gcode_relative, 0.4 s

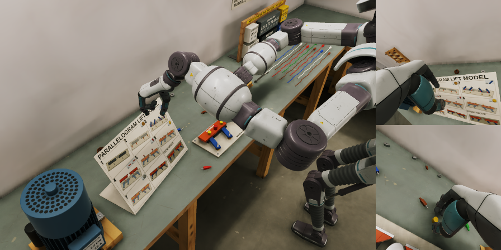R 704 217 37, 0 0 -100, 100 -3 0, 29, tips 21 33 153, 34 83 155, 9 83 154. L 662 738 344, 0 0 -100, -78 -63 0, 22, tips 21 -29 153, 22 -87 155, 9 -54 93. Base. Camera -4 1363 1085, 47 -58 -67, -78 -63 0

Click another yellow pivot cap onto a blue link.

T1 G91 G1 X-0.6 Y-0.3 Z-15.6 A0.0 B0.0 C0.0 S30.1
T2 G91 G1 X0.0 Y0.0 Z0.0 A0.0 B0.0 C0.0 S22.0
